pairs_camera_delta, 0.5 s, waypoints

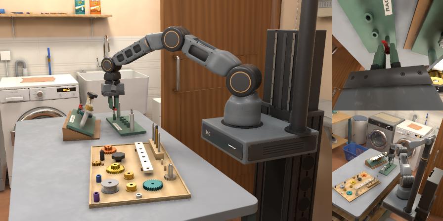R -242 -23 1568, 1 97 24, -93 9 -37, 14. Base. Camera 439, 0 -97 -24

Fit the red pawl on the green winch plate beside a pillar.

position x=+0 y=+19 z=+3 rotation rx=+0.2 ry=+0.0 rz=+0.3 grip=-14 | base forward=+0 left=+0 turn_left=+0.0
